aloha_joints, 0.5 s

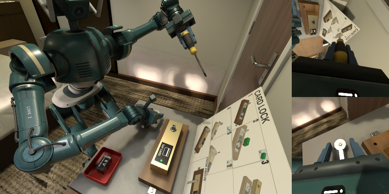R joints 62 28 -83 105 -96 36 -22, 400 101 27, 2 83 -55, 100 -3 -1, 54. L joints 133 71 -97 121 -84 62 161, 463 219 353, 71 -39 -58, 70 40 59, 29. Torso joints 264. Base. Camera 673 -367 524, -47 65 -59, 81 59 1
[2.317, 1.238, -1.698, 2.107, -1.461, 1.074, 2.816, 0.26, 1.091, 0.492, -1.451, 1.831, -1.672, 0.621, -0.389, 0.49, 0.264, 0.000, 0.000, 0.000]

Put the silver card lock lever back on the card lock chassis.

[2.317, 1.239, -1.698, 2.108, -1.462, 1.073, 2.816, 0.00, 1.079, 0.484, -1.458, 1.818, -1.679, 0.613, -0.397, 0.49, 0.264, 0.000, 0.000, 0.000]
